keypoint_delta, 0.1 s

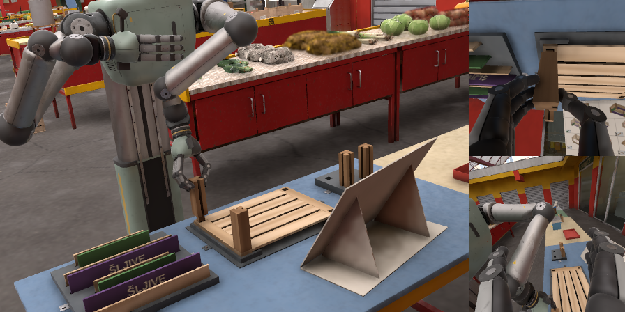R -202 163 1382, 83 8 56, 55 8 -83, 126, tips 0 -75 145, 23 74 147, 0 74 147, -23 74 147. L -174 590 1436, 20 88 -44, 89 3 46, 29, tips 0 24 144, 23 -20 146, 0 -23 147, -23 -22 147. Base. Camera 722, -3 34 94, 100 10 0

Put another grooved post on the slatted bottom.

R500500500499500500499500500 L499506501487499492513500506t500475489i500511497m500519493r500517494 B500500500
